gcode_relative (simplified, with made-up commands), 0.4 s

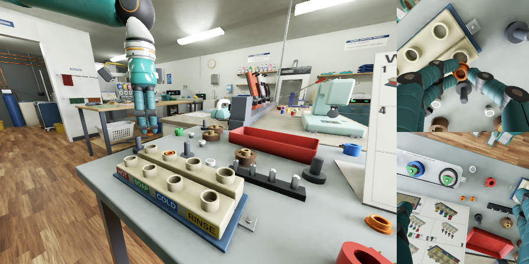R 356 -109 316, 2 1 -100, -52 86 0, 126, tips 0 -75 146, 12 74 147, -12 74 147. L 301 385 108, 1 0 -100, 44 90 0, 10, tips 0 13 145, 12 -13 147, -12 -14 146. Base. Camera 172 68 186, 66 70 -28, 73 -68 0

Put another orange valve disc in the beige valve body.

T2 G91 G1 X-2.3 Y0.0 Z-19.6 A0.0 B0.0 C0.0 S0.0
